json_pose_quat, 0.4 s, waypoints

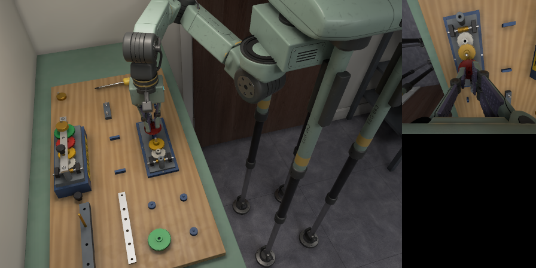R 547 -8 108, 0 0 -100, 98 -22 0, 12. Base. Camera 634 658 791, -22 -63 -74, -95 33 1
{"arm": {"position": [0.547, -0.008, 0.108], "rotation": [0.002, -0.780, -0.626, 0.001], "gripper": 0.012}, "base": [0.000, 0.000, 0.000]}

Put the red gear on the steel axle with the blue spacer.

{"arm": {"position": [0.546, -0.009, 0.104], "gripper": 0.000}}
